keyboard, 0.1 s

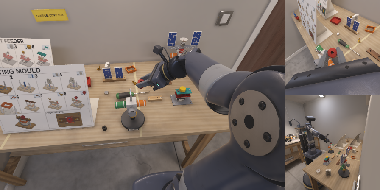R -4 389 435, -71 64 29, 35 -4 94, 28. Base. Head -5 47. Camera 1510, 0 73 68, 100 0 0

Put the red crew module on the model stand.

> d1 r8 s9 k1 q3 l2 x28
